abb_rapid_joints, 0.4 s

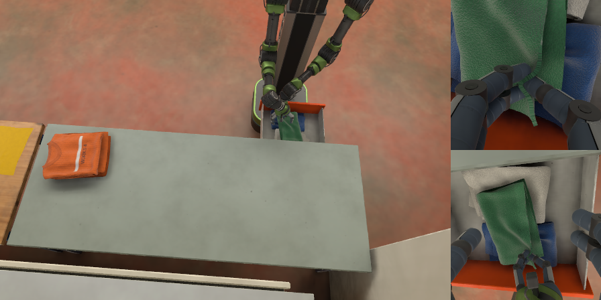R joints -2 17 89 50 -94 98, 588 -99 903, 10 17 -98, 2 -99 -17, 90, tips 0 -54 146, 12 53 147, -12 53 147. L joints -43 7 76 10 -60 127, 438 -64 730, 20 30 -93, 6 -95 -30, 0, tips 0 5 146, 12 -4 148, -12 -5 147. Torso joints 663. Base. Camera 1562 -396 2599, -40 -2 -91, -8 100 2
T_ROB_R: MoveAbsJ [-1.7,16.7,88.6,49.9,-94.5,98.1], vmax, fine, tool0;
T_ROB_R: g_MoveTo 89.5;
T_ROB_R: Set_thumb [0.0,-54.0,146.1];
T_ROB_R: Set_index [11.5,52.6,146.8];
T_ROB_R: Set_middle [-11.5,52.7,146.8];
T_ROB_L: MoveAbsJ [-42.8,7.0,76.3,9.7,-59.6,127.3], vmax, fine, tool0;
T_ROB_L: g_MoveTo 0.0;
T_ROB_L: Set_thumb [0.0,5.1,145.8];
T_ROB_L: Set_index [11.5,-3.8,147.7];
T_ROB_L: Set_middle [-11.5,-4.6,147.0];
Set_torso [663.1];
Set_base [0.0,0.0,0.0];

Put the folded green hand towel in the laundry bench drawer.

T_ROB_R: g_MoveTo 90.0;
T_ROB_R: Set_thumb [0.0,-54.3,146.0];
T_ROB_R: Set_index [11.5,53.0,146.8];
T_ROB_R: Set_middle [-11.5,53.0,146.7];
T_ROB_L: MoveAbsJ [-45.8,12.1,65.3,5.5,-56.3,131.3], vmax, fine, tool0;
T_ROB_L: g_MoveTo 0.6;
T_ROB_L: Set_thumb [0.0,-22.6,129.0];
T_ROB_L: Set_index [11.5,19.9,134.5];
T_ROB_L: Set_middle [-11.5,16.8,134.8];
Set_base [0.0,0.1,0.0];
